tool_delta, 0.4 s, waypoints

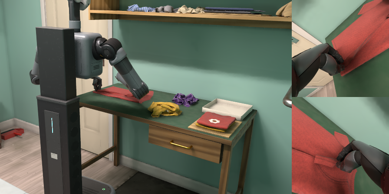R -61 602 2068, 1 100 1, 59 -1 81, 4, tips 17 38 122, 25 58 124, 6 59 124, -14 59 121. L -363 610 2182, 0 100 1, -56 0 -83, 4, tips 17 -38 123, 25 -59 124, 6 -59 124, -14 -59 121. Base. Camera 637, 1 29 96, 100 -3 0

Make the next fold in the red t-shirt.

R500505501500500500518t500488501i501508501m500508501r499507500 L500495500500500500517t500511501i501492500m500493500r499492500 B500500500
